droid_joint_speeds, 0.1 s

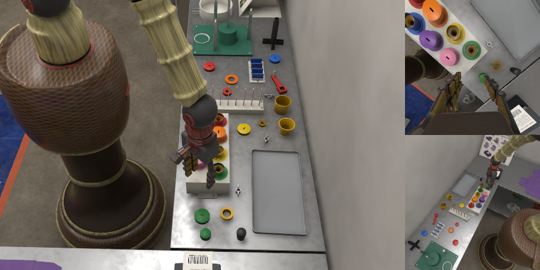R joints 40 26 36 89 1 29 -87, 457 -353 133, 0 1 -100, 72 -69 -1, 59. Torso joints 357. Camera 474 -974 1093, -1 62 -78, 100 1 0

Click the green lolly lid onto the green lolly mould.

[0.17, 0.43, -0.05, -0.39, -0.02, 0.01, -0.17, 0.55, 0.000]
